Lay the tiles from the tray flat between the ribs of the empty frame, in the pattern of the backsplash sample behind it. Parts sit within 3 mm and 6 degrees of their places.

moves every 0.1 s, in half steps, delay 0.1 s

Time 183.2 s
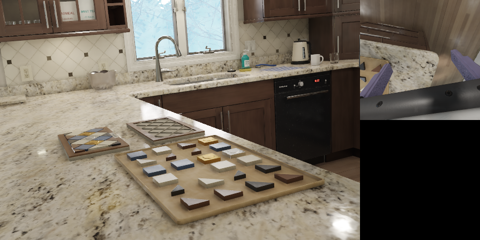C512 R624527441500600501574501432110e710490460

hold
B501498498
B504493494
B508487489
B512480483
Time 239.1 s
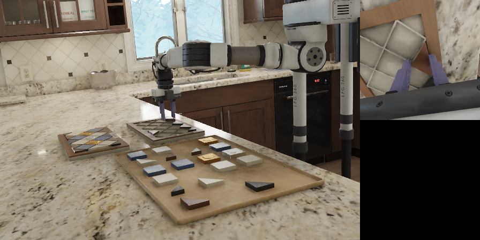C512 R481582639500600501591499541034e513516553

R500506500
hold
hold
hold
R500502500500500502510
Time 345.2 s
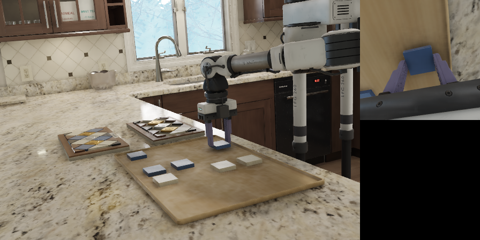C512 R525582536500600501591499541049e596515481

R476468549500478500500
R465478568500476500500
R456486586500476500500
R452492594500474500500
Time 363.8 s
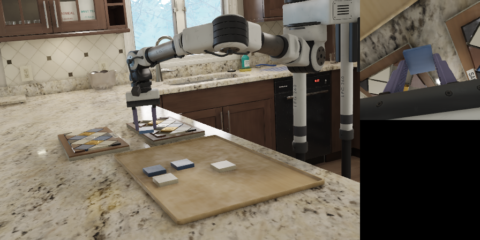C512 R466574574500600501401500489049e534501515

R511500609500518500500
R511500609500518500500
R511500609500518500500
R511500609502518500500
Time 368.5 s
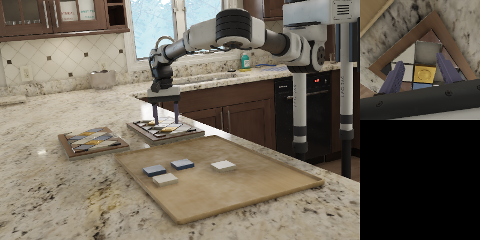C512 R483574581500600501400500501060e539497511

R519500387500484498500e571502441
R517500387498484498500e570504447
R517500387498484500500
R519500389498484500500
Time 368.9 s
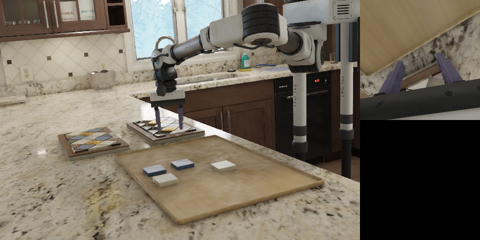C512 R487574557500600501401500489060e554497498

R519500389500484500500
R519500387500484500500
R517502387500484500500
R517504387500484498500
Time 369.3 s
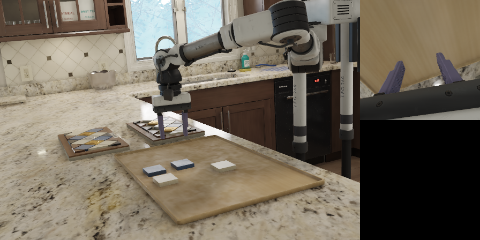C512 R491574530499600501403500476060e573497489

R519508391500484498500
R517514401498484500500
R514518415498484500500
R511520440500486500500
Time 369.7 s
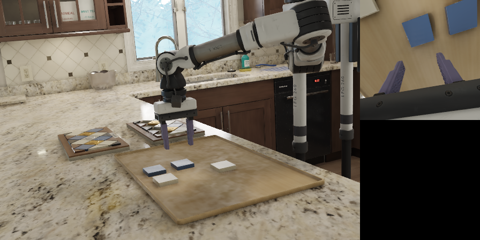C512 R494576510500600501406500466060e580499486

R506518464500490500500
R503512482
hold
hold
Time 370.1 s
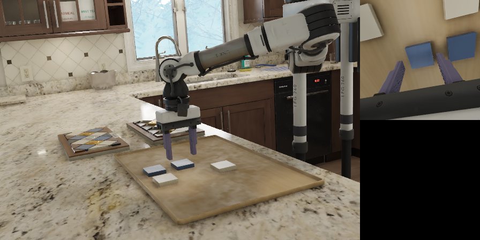C512 R496579501500600501409500459060e583501485

hold
R498508500
R498518500
R500520500
R500516500
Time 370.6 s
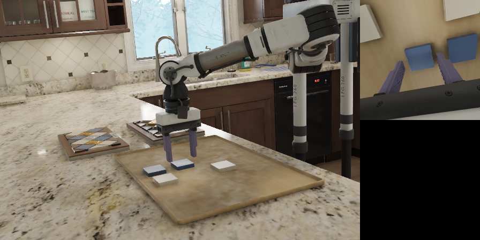C512 R496581501500600501409500459060e583502485

R500510500
R500508500
hold
hold
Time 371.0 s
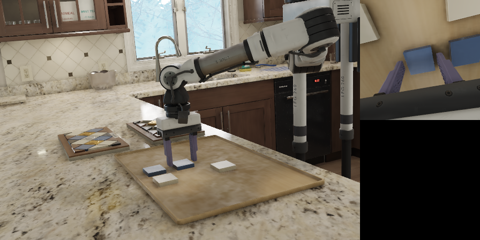C512 R496584501500600501409500459060e582503485

R500500500500498500483
hold
hold
hold
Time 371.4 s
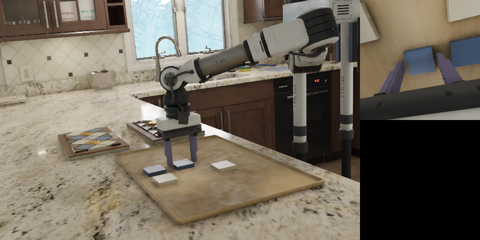C512 R496584501500600501409500458049e582503485

hold
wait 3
R500488500
R500476502500502500500
R497466516500508500500
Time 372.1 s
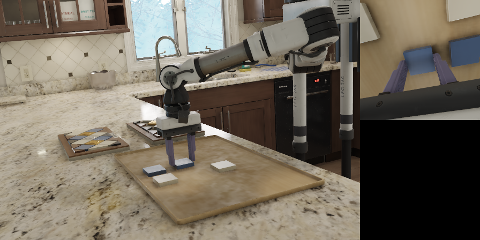C512 R496582501500600501409500459049e583502485

R493464532500516500500e496488504
R487468555500522500500e482490507
R482476577500524500500e469490511
R480486597500526500500
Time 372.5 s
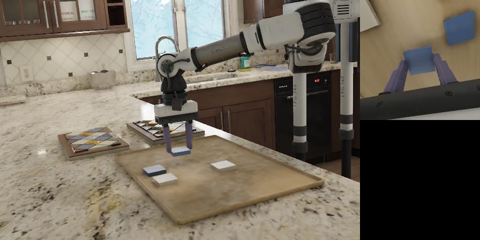C512 R493575512500600501404500472049e579499486

R477492607500526500500
R477496613500526500500
R477498613500526500500
R477500613500526500500
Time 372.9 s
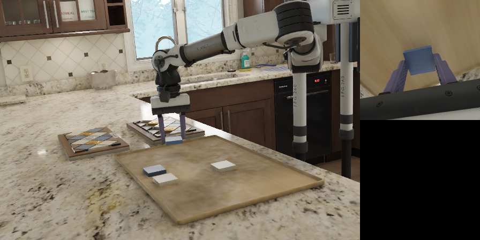C512 R489574532500600501401500489049e570498490

R475500613500524500500
R475500613502524500500
R477500611502526500500
R477502611500526500500
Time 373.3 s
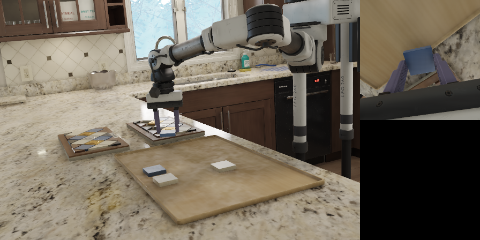C512 R485574556500600501400500507049e555498498

R477506611500526500500
R479510601500524500500e436520551
R482514583502524500500e446520548
R487516559502520500500e462516534
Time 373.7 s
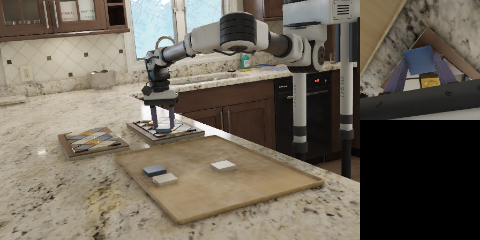C512 R480576580501600501404501528049e537501512

R492514538500516502500e477512521
R497508518
hold
hold
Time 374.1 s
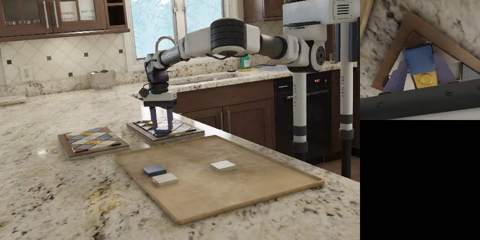C512 R479578585500600500406500535049e534503515

hold
R500506500
R500512500
R500512500
R500510500
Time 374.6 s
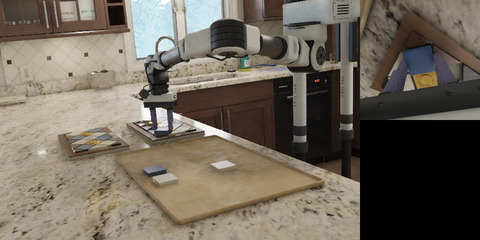C512 R479580585500600501406500535049e533504515

R500508500
R500506500500500500510
R500502498500500500505
hold
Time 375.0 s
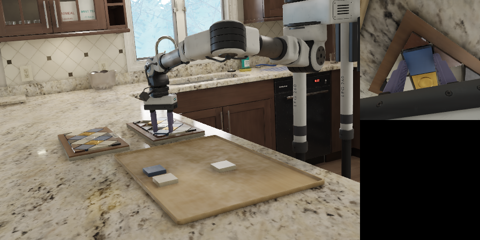C512 R479581585500600501406500535049e533505514

hold
hold
hold
hold
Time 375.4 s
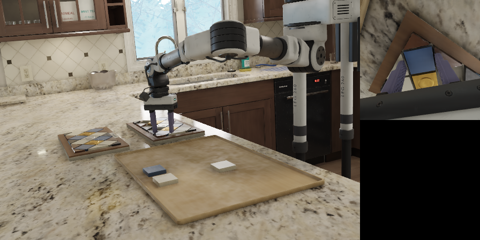C512 R479581585500600501406500535054e533504514

hold
R500492500
R502484498
R507476488500494500500
R513474473500486500506
R522476451500482500500
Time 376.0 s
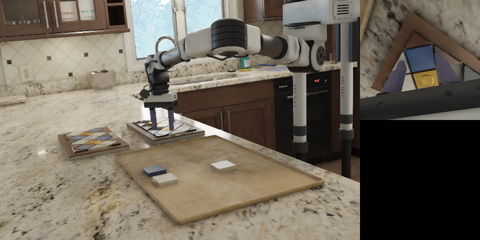C512 R480578583500600500405500532054e536502512

R531482433500482500500
R540490416500480500500
R544494406500480498500
R547498402500480498500
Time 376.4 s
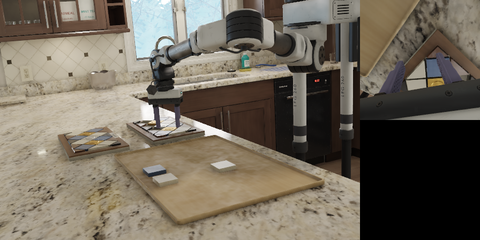C512 R487574568500600500402500518060e550498501

R547500402500480500500
R547500402500480500500
R545500402500480500500
R545500402500478500500e590502464
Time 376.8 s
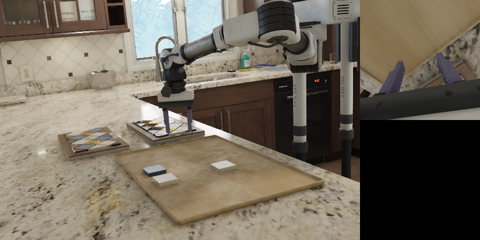C512 R495574550500600501400500505060e564496493

R547500402500478500500
R547500402500480498500
R547500402500480498500
R547500400500480500500
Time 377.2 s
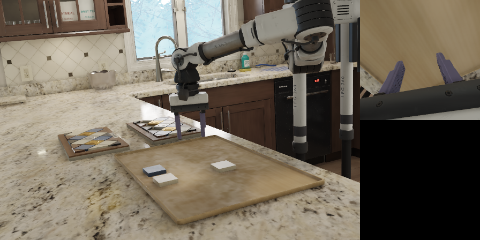C512 R506574527500600501401500488060e587496486

R547500400500480500500
R547502402498480500500
R546508404498480498500
R540514414500480498500
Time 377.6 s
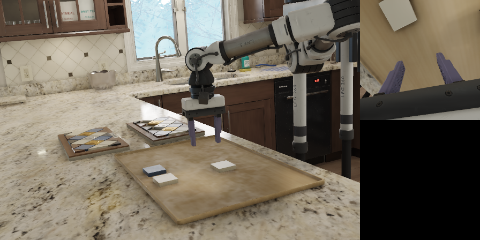C512 R514574508499600501403500475060e600496485

R533518427500480500500e544518496
R524520447500484500500
R515520469500488500500
R507512484498492500500
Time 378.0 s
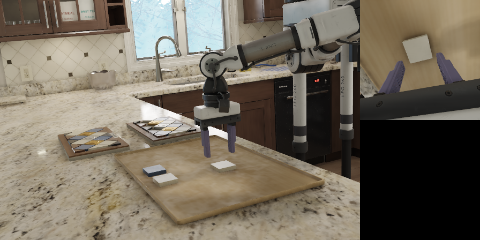C512 R522578492500600502408500461060e611500484

hold
hold
hold
R500510502
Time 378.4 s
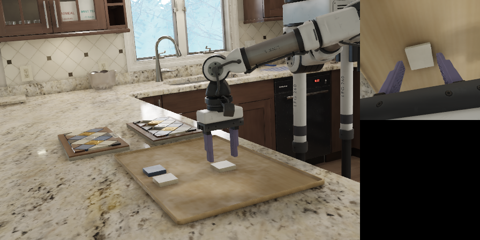C512 R523579491500600501409500459060e611499484

R500518502
R500520500
R500516500
R500510500
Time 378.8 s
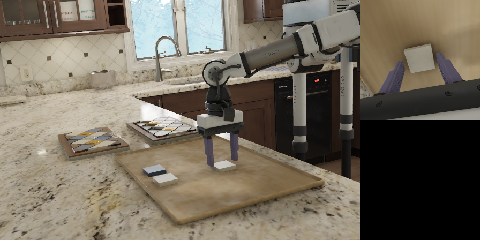C512 R523583491500600501409500459060e610501484

R500508500
hold
hold
R500500500500500500483
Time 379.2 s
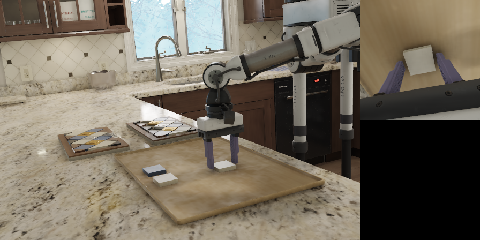C512 R523584491500600501409500459060e610502483

hold
hold
hold
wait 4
R500488500
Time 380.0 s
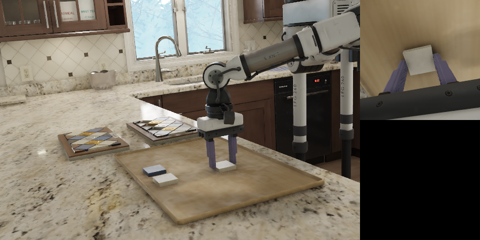C512 R522584491500600501409500459049e610502483

R498476502
R493466514500506500500
R487464529500512500500
R476468551500516500500
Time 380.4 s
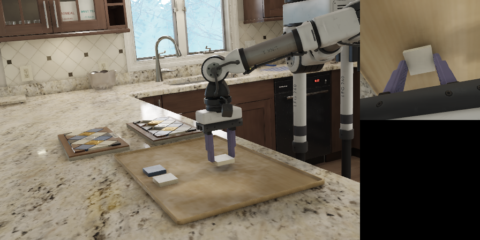C512 R521578494500600501407500463049e609498484

R465476570500518500500
R458486590500518500500
R453492602500518500500
R451496606502520500500
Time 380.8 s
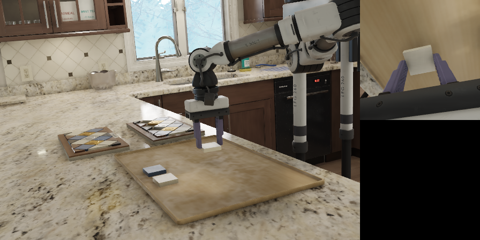C512 R514574509500600500404500473049e602496484

R449498606502520500500
R449500604500518500500
R451500604500518500500e407506520
R451500606500518500500
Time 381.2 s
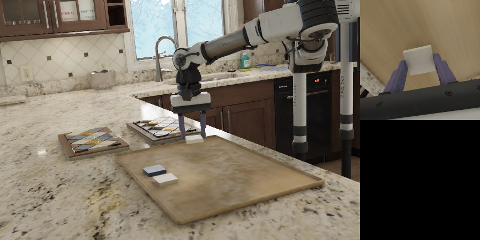C512 R504574531500600500401500487049e583495487

R451500606502520502500
R451500604500520502500
R451500604500518500500
R451500606500518500500
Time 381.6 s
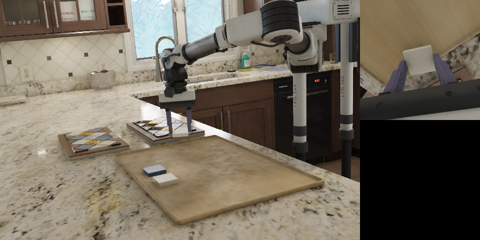C512 R493574556500600500400500503049e558496496

R449500606502518500500
R451498604500520502500
R451500604500520502500
R451502604500518500500
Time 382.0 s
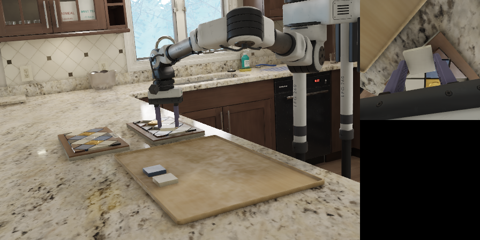C512 R483574576500600500401500515049e544498506

R451506602500518500500e426526577
R458510594500518500500
R464514578502518502500
R473514555502516502500
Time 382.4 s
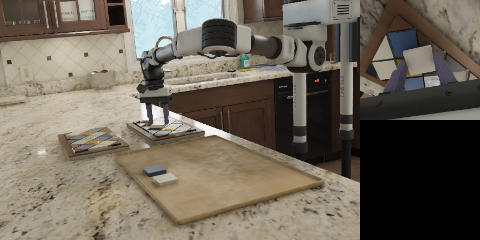C512 R473576598501600501405500530049e526503525

R484512533500512500500
R493508516500506500500
hold
hold
